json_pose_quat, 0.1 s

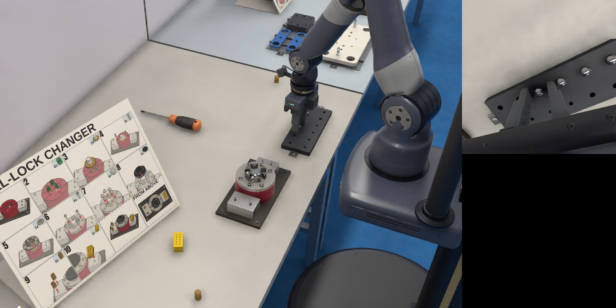R 351 -86 28, 0 0 -100, -18 -98 0, 27. Base. Camera 5 1190 1069, 30 -69 -66, -91 -40 0
{"arm": {"position": [0.351, -0.086, 0.028], "rotation": [0.000, -0.996, 0.092, 0.000], "gripper": 0.027}, "base": [0.000, 0.000, 0.000]}

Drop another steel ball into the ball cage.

{"arm": {"gripper": 0.009}}
